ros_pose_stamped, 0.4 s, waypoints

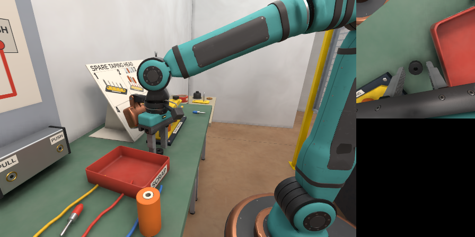R 538 87 26, 0 0 -100, 34 94 0, 46. Camera 377 552 303, 19 -92 -35, -98 -21 0
pose: {position: {x: 0.5380, y: 0.0870, z: 0.0255}, orientation: {x: 0.175, y: 0.985, z: 0.000, w: 0.001}}
gripper: {position: 0.0457}

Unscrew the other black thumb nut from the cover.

pose: {position: {x: 0.5393, y: 0.0559, z: 0.1127}, orientation: {x: 0.371, y: 0.929, z: 0.000, w: 0.001}}
